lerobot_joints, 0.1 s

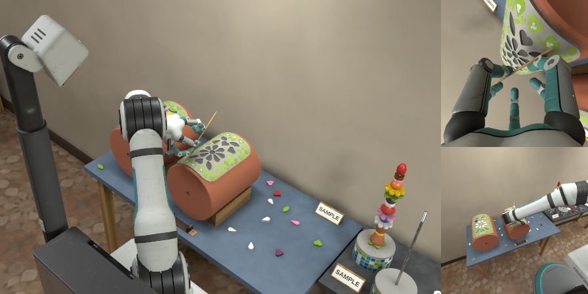R joints -53 38 89 -62 63 19, 593 386 289, 70 -37 -60, 39 91 -11, 50, tips 0 -18 142, 38 -1 145, 23 33 146, -23 33 146, -38 -1 144. Torso joints 649. Base. Camera -403 -521 1298, 62 50 -61, 65 -76 4
{"j1.pos": -53.3, "j2.pos": 37.5, "j3.pos": 89.0, "j4.pos": -62.4, "j5.pos": 62.6, "j6.pos": 19.0, "grip.pos": 31, "thumb_x.pos": 0.0, "thumb_y.pos": -18.2, "thumb_z.pos": 142.4, "index_x.pos": 37.8, "index_y.pos": -1.4, "index_z.pos": 144.7, "middle_x.pos": 23.4, "middle_y.pos": 32.5, "middle_z.pos": 146.3, "ring_x.pos": -23.3, "ring_y.pos": 32.5, "ring_z.pos": 146.2, "little_x.pos": -37.7, "little_y.pos": -1.0, "little_z.pos": 144.5, "t1.pos": 648.8, "forward.pos": 0.0, "left.pos": 0.0, "turn_left.pos": 0.0}

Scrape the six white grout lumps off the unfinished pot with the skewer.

{"j1.pos": -53.4, "j2.pos": 37.6, "j3.pos": 89.3, "j4.pos": -62.6, "j5.pos": 62.5, "j6.pos": 19.4, "grip.pos": 22, "thumb_x.pos": 0.0, "thumb_y.pos": 9.2, "thumb_z.pos": 117.9, "index_x.pos": 38.4, "index_y.pos": -12.3, "index_z.pos": 146.3, "middle_x.pos": 23.3, "middle_y.pos": 33.0, "middle_z.pos": 146.4, "ring_x.pos": -23.4, "ring_y.pos": 32.8, "ring_z.pos": 146.3, "little_x.pos": -38.2, "little_y.pos": -12.1, "little_z.pos": 146.4, "t1.pos": 648.9, "forward.pos": 0.0, "left.pos": 0.0, "turn_left.pos": 0.0}
